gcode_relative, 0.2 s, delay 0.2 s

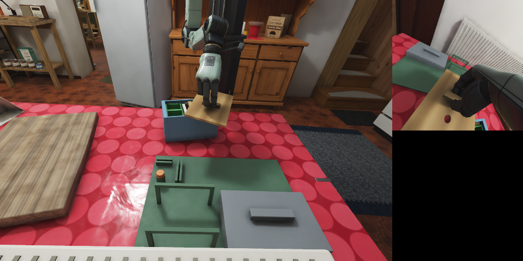R 229 418 223, -3 6 -100, 71 70 2, 14, tips 20 39 148, 31 72 150, 8 72 149, -14 51 67. Base. Camera 600 904 539, -43 -67 -60, -86 50 5

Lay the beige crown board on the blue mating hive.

G91 G1 X8.3 Y-31.0 Z-8.7 A1.2 B0.8 C-13.7 S0.0
